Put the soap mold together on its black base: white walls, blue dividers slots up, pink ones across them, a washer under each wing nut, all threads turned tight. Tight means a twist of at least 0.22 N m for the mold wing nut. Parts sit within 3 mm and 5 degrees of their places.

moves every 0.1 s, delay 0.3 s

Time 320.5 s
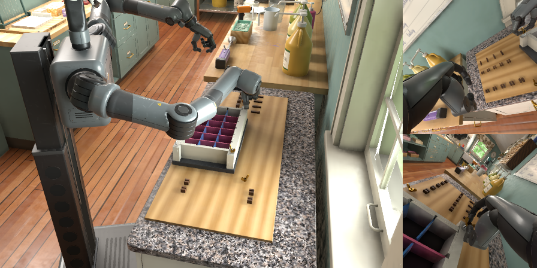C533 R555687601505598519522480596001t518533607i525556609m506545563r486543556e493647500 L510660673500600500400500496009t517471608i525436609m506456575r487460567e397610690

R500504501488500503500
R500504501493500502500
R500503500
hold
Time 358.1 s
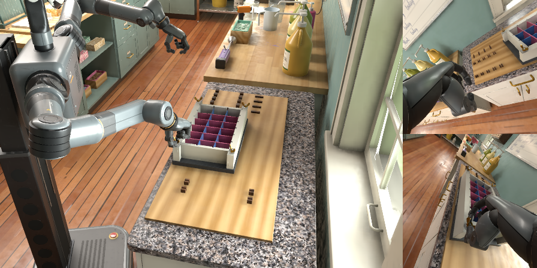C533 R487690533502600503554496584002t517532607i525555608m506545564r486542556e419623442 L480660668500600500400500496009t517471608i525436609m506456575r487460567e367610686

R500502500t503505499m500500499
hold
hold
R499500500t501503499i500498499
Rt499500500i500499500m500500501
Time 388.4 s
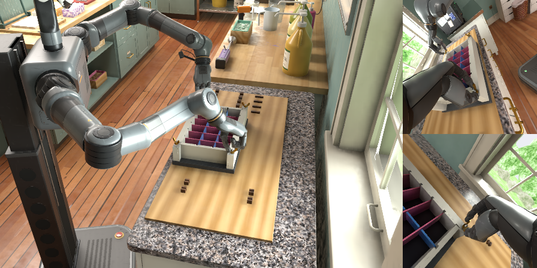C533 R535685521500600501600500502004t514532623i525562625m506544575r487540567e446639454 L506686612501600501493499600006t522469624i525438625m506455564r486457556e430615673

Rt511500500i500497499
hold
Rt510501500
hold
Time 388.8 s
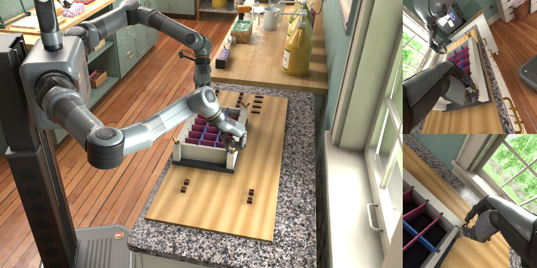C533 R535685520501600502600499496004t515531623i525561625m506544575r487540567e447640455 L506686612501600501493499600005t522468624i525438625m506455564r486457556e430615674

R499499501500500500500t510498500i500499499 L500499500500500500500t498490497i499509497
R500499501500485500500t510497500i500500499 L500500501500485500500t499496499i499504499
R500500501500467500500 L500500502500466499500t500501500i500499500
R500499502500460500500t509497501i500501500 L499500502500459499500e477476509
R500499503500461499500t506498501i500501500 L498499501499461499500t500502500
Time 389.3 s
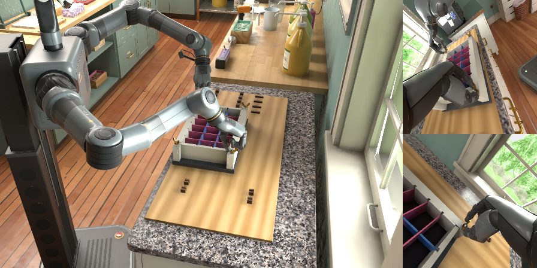C533 R535685520501600501600499500005t516531623i525562625m506544575r487540567e446640454 L506686612501600501490499599005t522469624i525439624m506455564r486457556e430615674

R502499502500465499500 L499499502499465499500t498503500m500501504r500501503e487471497
R502500501500471500500t502501500i500502501 L498500501499471499500t497502500m500500506r500501505
R501499500500480500500t495502500 L499500500499480500500t496501500m500500506r500501505
R500499500500490500500t492502499 L499500499499490500500i500499500m500500506r500501505
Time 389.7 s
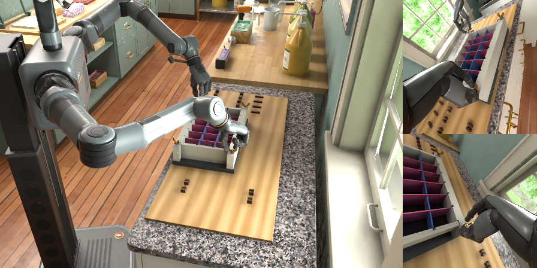C533 R535685521501600501584499554010t525527624i525562624m506544575r487540567e444637452 L506686613501600502437499578007t522470624i525437625m506455564r486457556e422607677

Rt492501499 Lm500500505r500501505
Lt499500500m500500504r500501504
Rt498500500 Lr500501503
R500492499 L500492500
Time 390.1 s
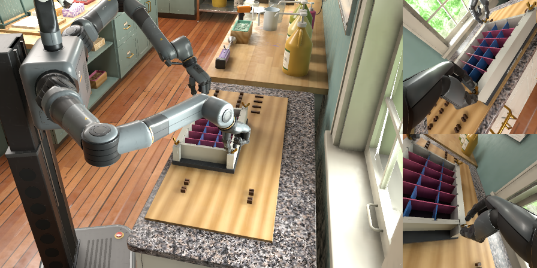C533 R536685521501600501569499572008t520529624i525564625m506544575r487540567e445637453 L505686613501600501420500560008t518471624i525437625m506456572r487459563e420601676

R500480499 L500479501
R500478500 L500478500
R499488500 L499489500
L499498500
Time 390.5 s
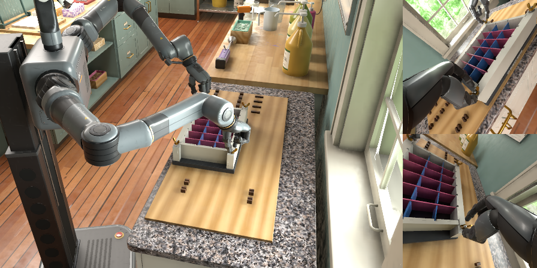C533 R536683521500600501569499572008t517529624i525564625m506544575r487540567e445636453 L505683613501600501420500560009t517471624i525436625m506456574r487460566e419601676

hold
hold
hold
B501500500
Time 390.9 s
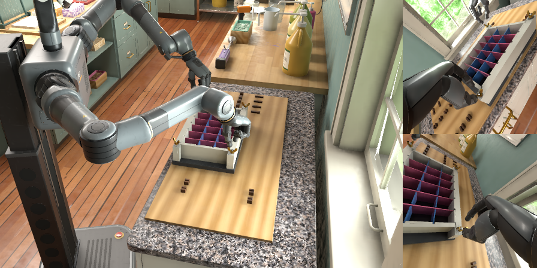C533 R536678521501600501569499572008t517529624i525564625m506544575r487540567e445634453 L505679613501600501420500560009t517471624i525436625m506456574r487460567e417599676

B509500500
B519500500
B523500500
B516500500
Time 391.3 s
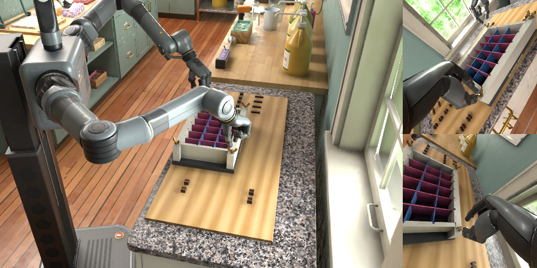C533 R536678521501600501569499572008t517529624i525564625m506544575r487540567e445634453 L505679613501600501420501560009t517471624i525436625m506456574r487460567e417599676

B506500495
B499500483
R491494499 B498500465
R494496497 L495496497 B499500449
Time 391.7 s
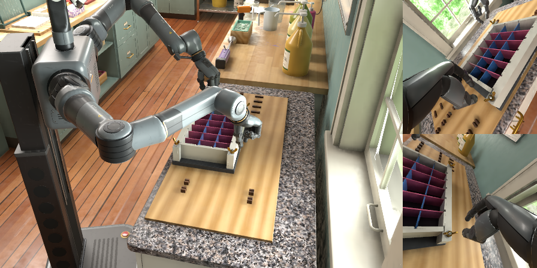C533 R546680522500600501569500572008t517529624i525564625m506544575r487540567e453634454 L515680614500600501420500560009t517471624i525436625m506456574r487460567e425599677

B500500438
R505505497 L506503497 B500500432
B501500429
B500500429
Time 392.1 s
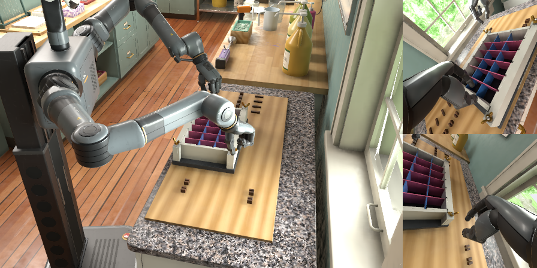C533 R536677504501600501577499564008t517529624i525564625m506544575r487540567e443634448 L516678599502600501427501569009t517471624i525436625m506456574r487460567e435599673

R496497500500501499500 B500500432
R498498500 B500500441
R501500501500500500500 B500500452
B500500466
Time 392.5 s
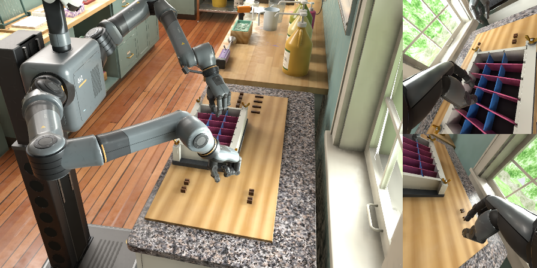C533 R522679472501600501588499547008t517529624i525564625m506544575r487540567e418634437 L522679568501600501443500582009t517471624i525436625m506456574r487460567e457599659

R502500503 L501501503 B500500482
hold
R500499502
hold
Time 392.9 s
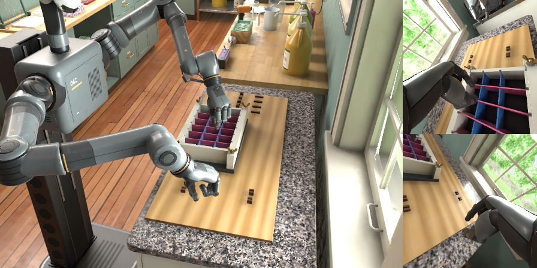C533 R509679453501600501594499534008t517529624i525564625m506544575r487540567e398634432 L522679549502600501455500589009t517471624i525436625m506456574r487460567e470599646

R501500500
hold
L500499500
hold
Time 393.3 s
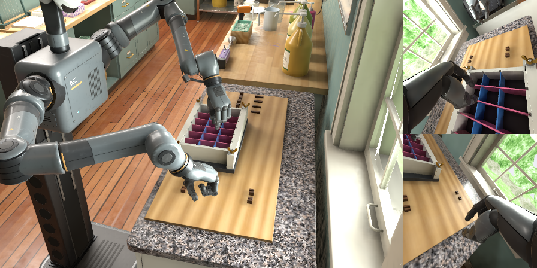C533 R509678454501600501594499534008t517529624i525564625m506544575r487540567e398634432 L522679550502600500455500589009t517471624i525436625m506456574r487460567e471599645

hold
hold
hold
R496500514500491500500t500495500i501505500 L507500514500492500500t500506500i501494500
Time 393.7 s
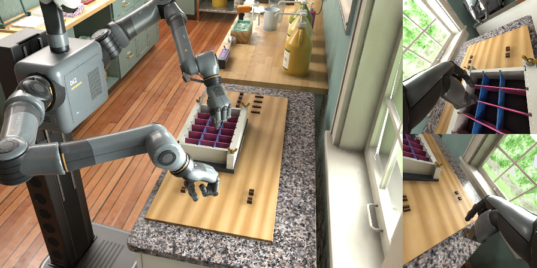C533 R509678454501600501594499534008t517529624i525564625m506544575r487540567e398634432 L522679550502600500455500589009t517471624i525436625m506456574r487460567e470599645

R492500529500481500500t500489500i501511500 L515500530500483500500t500512500i501489501
R489500541500473500500t500484500i502515500 L520500542499476500500t500516500i502484501
R489499547500469500500t500484500i502515500 L523500548499472500500t500515500i501485500
R488499548500468500500 L525500549500471500500
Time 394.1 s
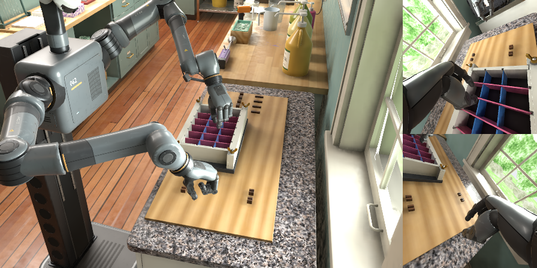C533 R508679458501600501591499542012t517527624i525567625m506544575r487540567e398635432 L524679554502600501448500585013t517474624i525433625m506456574r487460567e470600647

R488500548500467500500 L526501549500471501500e485504517
R488500547500468501500 L525500548500471500500e487503513
R487500547500468501500 L525500548500471500500e489503511
R487500548500468500500 L525500550500471500500e492504508
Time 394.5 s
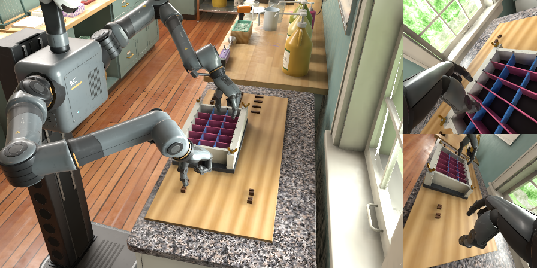C533 R503679477501600500563499578037t517510624i527583625m506544575r487540567e403637434 L534679574501600500418501557037t517490624i527417625m506456574r487460567e463603657

R488500548500468500500 L524500548500472500500e495503506
R488500548500468500500 L519500538500478499500e497501503
R488500547501468500500 L513500525500485499500e499501501
R487500547501468501500 L507500512500492500500
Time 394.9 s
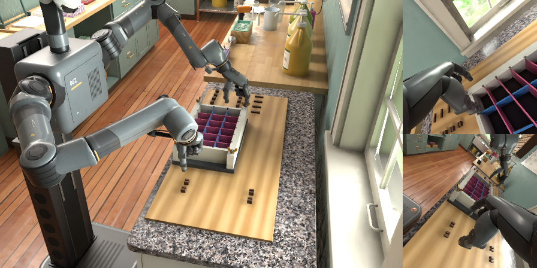C533 R497679497501600500520500598038t517509624i527584625m506544575r487540567e413641438 L544679595501600499402501518039t517491624i527416625m506456574r487460567e458605661

R487500545500469500500
R490500537500475500500 L500500500
R493500525500483500500
R496499513500492500500
